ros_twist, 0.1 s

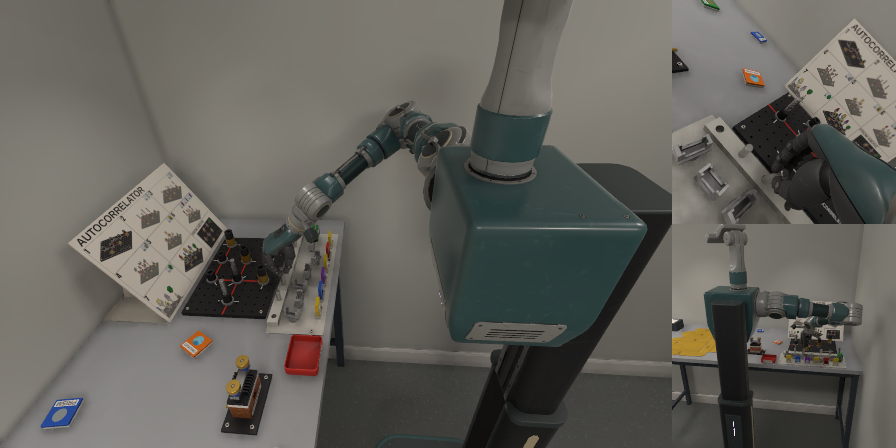R 446 -286 71, 1 0 -100, 97 26 1, 3, tips 15 36 124, 24 53 125, 6 57 125, -10 40 63, -21 39 57. Base. Camera 207 386 698, 10 -81 -57, -99 -9 -5

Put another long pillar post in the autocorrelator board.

twist: {linear: {x: 0.011, y: -0.001, z: 0.123}, angular: {x: 0.00, y: 0.00, z: 0.00}}
gripper: {position: 0.000}
thumb: {thumb_x: 0.000, thumb_y: 0.000, thumb_z: 0.000}
index: {index_x: 0.000, index_y: 0.000, index_z: 0.000}
middle: {middle_x: 0.000, middle_y: 0.000, middle_z: 0.000}
ring: {ring_x: 0.000, ring_y: -0.001, ring_z: -0.010}
little: {little_x: 0.000, little_y: 0.000, little_z: 0.000}
cmd_vel: {linear: {x: 0.000, y: 0.000}, angular: {z: 0.00}}
